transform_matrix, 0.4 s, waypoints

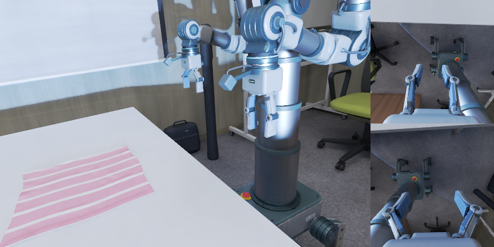R 219 -226 128, 2 0 -100, 0 -100 1, 96. L 268 196 119, 0 0 -100, 0 -100 0, 45. Base. Camera 626 571 334, -38 -85 -36, -89 44 -10
right matrix: 1.000 0.003 0.017 0.219 0.003 -1.000 -0.005 -0.226 0.017 0.005 -1.000 0.128; gripper: 0.096
left matrix: 1.000 -0.003 -0.002 0.268 -0.003 -1.000 0.000 0.196 -0.002 0.000 -1.000 0.119; gripper: 0.045
base: 0.000 0.000 0.000

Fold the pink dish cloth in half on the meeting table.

right matrix: 1.000 0.003 0.014 0.221 0.003 -1.000 -0.003 -0.228 0.014 0.003 -1.000 0.127
left matrix: 1.000 -0.003 -0.005 0.269 -0.003 -1.000 0.002 0.194 -0.005 -0.002 -1.000 0.119
base: 0.108 -0.014 -0.005
